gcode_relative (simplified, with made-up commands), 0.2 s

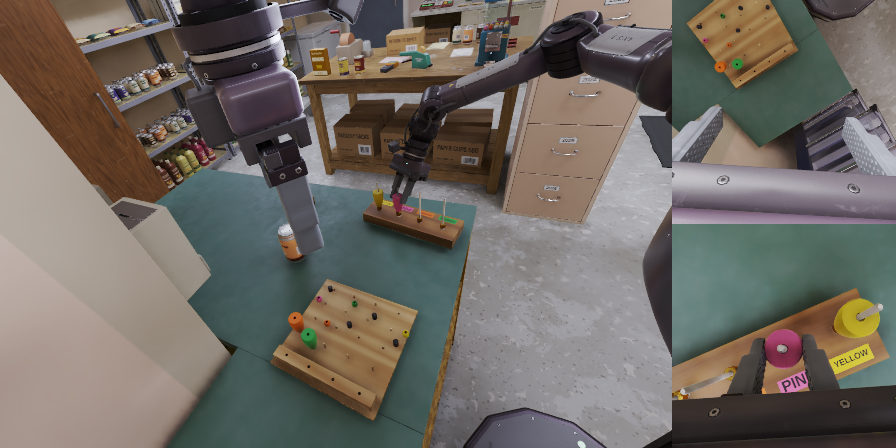R 539 -459 113, 27 42 -87, 84 -54 0, 32. L 505 86 513, 0 0 -100, -71 71 0, 110. Base. Camera 348 277 677, 38 -66 -64, -91 -37 -17

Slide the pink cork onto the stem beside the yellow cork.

T1 G91 G1 X0.1 Y-0.3 Z-3.2 A0.2 B0.2 C0.1 S42.0
